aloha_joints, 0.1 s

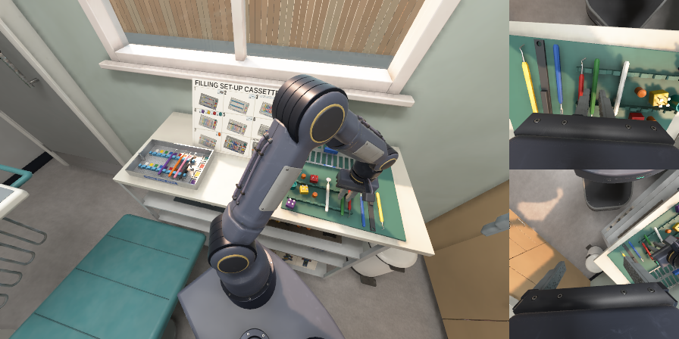R joints -16 13 10 77 -20 99 25, 413 -168 309, 0 0 -100, 0 100 0, 110. L joints -28 37 -18 95 -11 54 55, 478 115 45, -1 0 -100, -57 82 0, 17. Torso joints 414. Base. Head 52 52. Camera 19 59 621, 38 49 -78, 78 -62 0
[-0.491, 0.649, -0.309, 1.662, -0.189, 0.950, 0.963, 0.15, -0.279, 0.220, 0.183, 1.341, -0.357, 1.735, 0.429, 1.00, 0.414, 0.000, 0.000, 0.000, 0.899, 0.901]

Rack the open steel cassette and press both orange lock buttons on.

[-0.483, 0.670, -0.309, 1.678, -0.188, 0.909, 0.963, 0.16, -0.279, 0.220, 0.183, 1.341, -0.357, 1.735, 0.429, 1.00, 0.414, 0.000, 0.000, 0.000, 0.899, 0.901]
